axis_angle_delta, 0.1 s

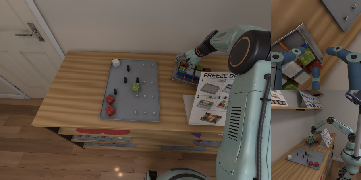R 683 24 96, 25 33 -91, 91 23 34, 54, tips 0 -35 147, 30 17 146, -31 18 147. Base. Camera 39 221 698, 55 9 -83, 16 -99 0

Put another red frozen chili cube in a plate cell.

position: -2.3 3.3 1.4; rotation: -0.33 0.14 0.94 5.8; gripper: 5.4; thumb: 0.0 0.0 0.0; index: 0.0 0.0 0.0; middle: 0.0 -0.1 0.0
base: 0.0 0.0 0.0
